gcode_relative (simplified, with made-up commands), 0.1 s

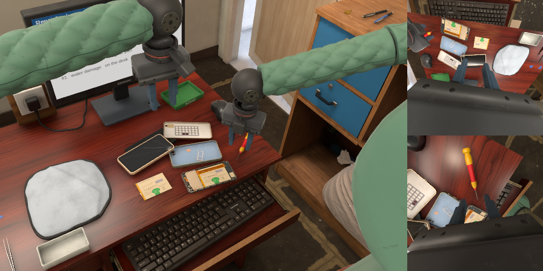R 641 -290 60, 0 -1 -100, -82 -57 1, 40. L 660 -59 299, 0 0 -100, 9 100 0, 35. Base. Camera 95 211 824, 58 -40 -71, -53 -85 4

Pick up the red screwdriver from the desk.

T1 G91 G1 X0.3 Y-0.5 Z-0.4 A0.2 B-0.1 C0.0 S40.0
T2 G91 G1 X3.3 Y-23.2 Z-3.8 A0.2 B0.5 C-0.5 S34.5
